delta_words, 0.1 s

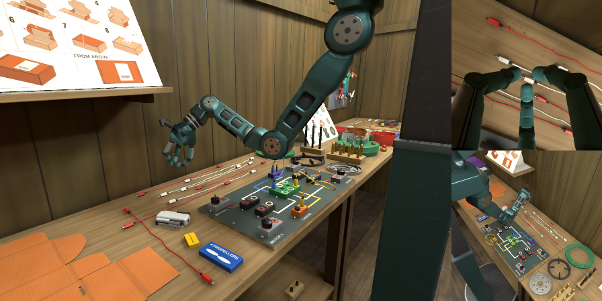R -195 278 865, -38 91 18, 72 17 67, 18, tips 0 -17 152, 15 9 152, -15 9 153. Base. Camera 396, -1 27 96, 100 3 0

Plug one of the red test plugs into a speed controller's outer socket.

R left 16 down 13 near 65 tipnear 6 ccw 2 tipright 2 open 1t500500501i500500500m499500500 B500500500
